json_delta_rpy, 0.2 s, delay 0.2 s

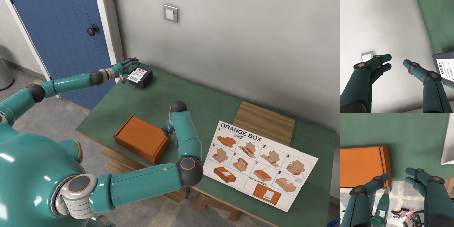R 504 -271 150, -1 8 -100, 3 -100 -8, 36, tips 0 -27 145, 12 26 146, -12 26 146. L 756 124 240, 91 -40 -9, 3 28 -96, 25, tips 0 22 145, 12 -20 147, -12 -20 147. Base. Camera -48 -593 1161, 53 32 -79, 53 -85 1

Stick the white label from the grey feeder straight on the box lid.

{"right": {"grip": 0.29}, "left": {"position": {"x": -9.1, "y": 17.8, "z": -32.7}, "rotation": {"roll": -2.8, "pitch": 8.0, "yaw": 6.1}, "grip": 0.21}}
